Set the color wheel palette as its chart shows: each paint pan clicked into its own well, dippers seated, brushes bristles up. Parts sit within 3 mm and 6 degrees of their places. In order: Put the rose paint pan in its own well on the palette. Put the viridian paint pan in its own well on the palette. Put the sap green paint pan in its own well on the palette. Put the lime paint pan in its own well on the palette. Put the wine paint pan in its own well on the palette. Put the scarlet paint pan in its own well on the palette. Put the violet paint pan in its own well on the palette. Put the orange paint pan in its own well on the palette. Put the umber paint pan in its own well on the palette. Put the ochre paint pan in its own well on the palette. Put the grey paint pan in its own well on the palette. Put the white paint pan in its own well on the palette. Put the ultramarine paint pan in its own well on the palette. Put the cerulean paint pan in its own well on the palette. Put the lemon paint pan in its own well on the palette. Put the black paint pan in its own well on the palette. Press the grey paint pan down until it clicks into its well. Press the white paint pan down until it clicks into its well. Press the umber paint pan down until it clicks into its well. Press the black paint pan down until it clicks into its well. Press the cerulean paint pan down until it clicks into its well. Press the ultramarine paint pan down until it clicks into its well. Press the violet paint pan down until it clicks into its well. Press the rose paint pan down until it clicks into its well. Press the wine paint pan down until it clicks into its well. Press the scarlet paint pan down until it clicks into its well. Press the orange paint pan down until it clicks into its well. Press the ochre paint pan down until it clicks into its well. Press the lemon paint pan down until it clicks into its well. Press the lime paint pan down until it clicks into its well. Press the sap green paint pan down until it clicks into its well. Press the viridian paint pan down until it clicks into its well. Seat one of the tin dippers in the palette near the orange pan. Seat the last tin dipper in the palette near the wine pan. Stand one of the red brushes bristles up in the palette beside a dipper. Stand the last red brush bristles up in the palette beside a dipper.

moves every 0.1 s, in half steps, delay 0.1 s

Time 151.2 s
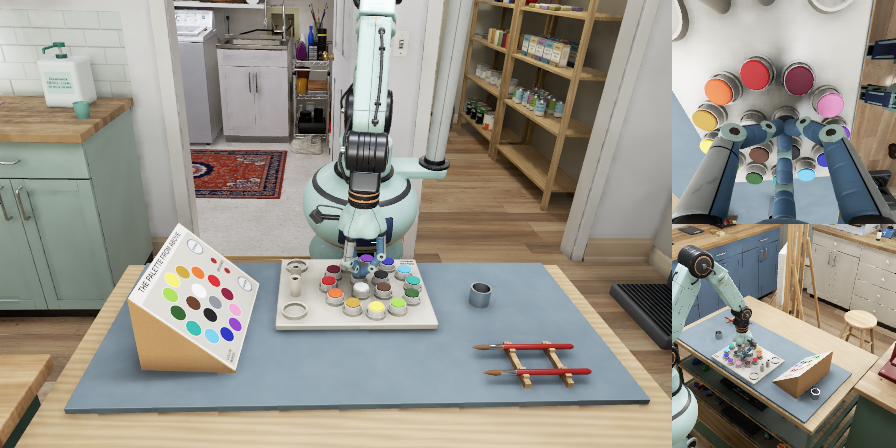C527 R517632456500600499557501582000t500493643i506504643m494504643e522497505

R503482466
R503484436t500508496i489494493
R504500444t500496503i504502503m496502503
hold
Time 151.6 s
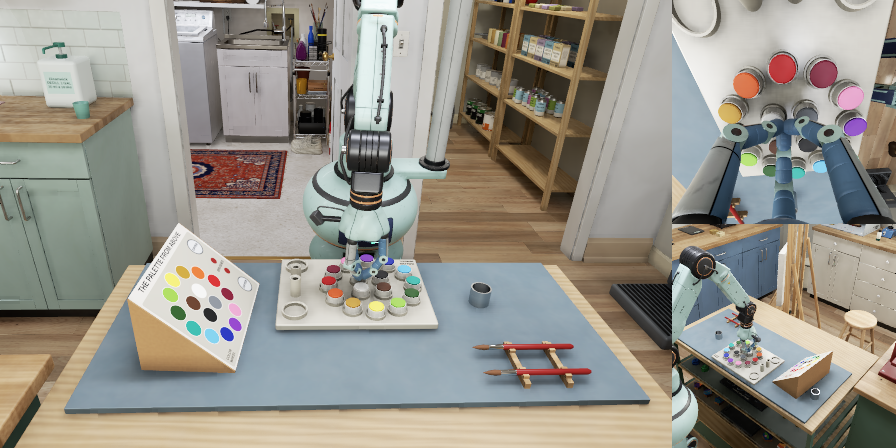C527 R518629447500600500557500582000t500493644i506503644m494503644e522499503

R501502496t500497502i503502502
hold
hold
R501502496
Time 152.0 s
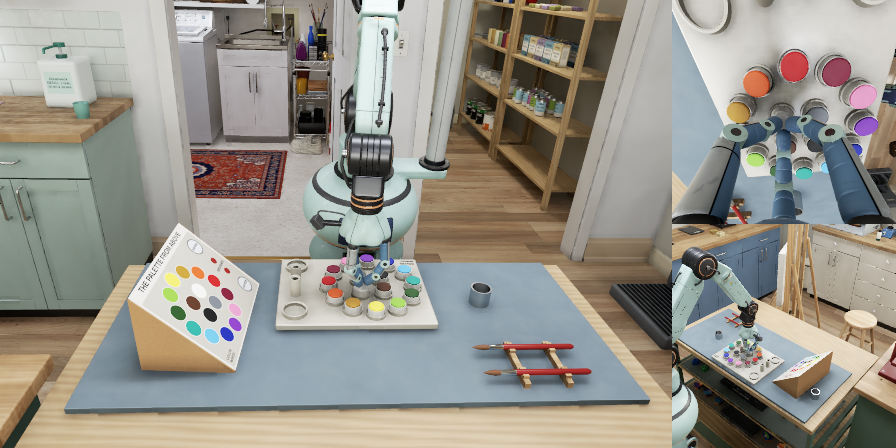C527 R518630446500600500557500582005t500489647i509505646m491505647e522500501

R501508494
R501524496
R500536498
R500538502
